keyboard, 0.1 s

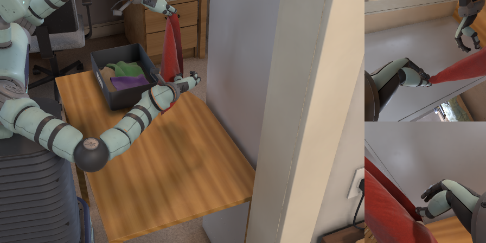R 13 846 1296, -2 24 97, 100 -5 3, 24, tips 13 21 104, 18 58 105, 4 58 105. L -36 636 1331, 50 58 64, -79 -1 62, 0, tips 10 -37 105, 18 -38 104, 6 -42 107. Base. Camera 1877, 0 63 78, 100 0 0

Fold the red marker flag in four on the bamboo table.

R> a1 f2 w4
